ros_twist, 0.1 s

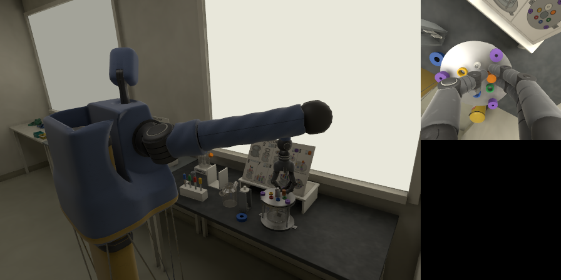R 703 -384 191, 0 0 -100, 62 -78 0, 6, tips 0 -17 175, 15 4 175, -15 19 178. Base. Camera -448 -1109 954, 63 71 -33, 73 -68 -6

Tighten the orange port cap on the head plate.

twist: {linear: {x: 0.007, y: -0.011, z: 0.000}, angular: {x: 0.00, y: 0.00, z: -1.74}}
gripper: {position: 0.000}
thumb: {thumb_x: 0.000, thumb_y: 0.000, thumb_z: 0.000}
index: {index_x: 0.000, index_y: 0.000, index_z: 0.000}
middle: {middle_x: 0.000, middle_y: 0.000, middle_z: 0.000}
cmd_vel: {linear: {x: 0.000, y: 0.000}, angular: {z: 0.00}}
